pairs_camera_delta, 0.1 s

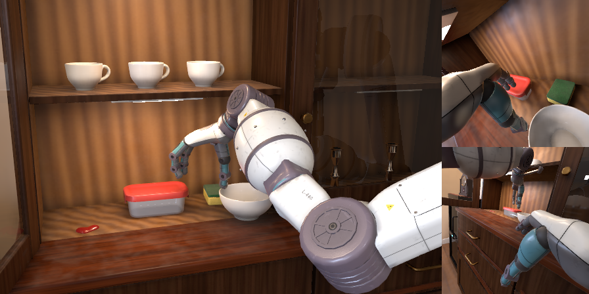R 245 227 1078, -62 76 17, -62 -62 49, 119, tips 21 -14 152, 30 130 154, 6 130 154. L -48 73 1227, -8 90 42, 91 24 -34, 97, tips 21 1 153, 30 -115 154, 6 -117 154. Camera 1418, 1 -97 -24

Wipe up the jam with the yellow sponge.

R: position x=+0 y=+0 z=+0 thumb thumb_x=+0 thumb_y=+0 thumb_z=+0 index index_x=+0 index_y=+0 index_z=+0 middle middle_x=+0 middle_y=+0 middle_z=+0 | L: position x=+5 y=-3 z=+33 rotation rx=+7.3 ry=-3.2 rz=-3.3 grip=-5 thumb thumb_x=+0 thumb_y=-2 thumb_z=+0 index index_x=+0 index_y=+0 index_z=+1 middle middle_x=+0 middle_y=+2 middle_z=+0
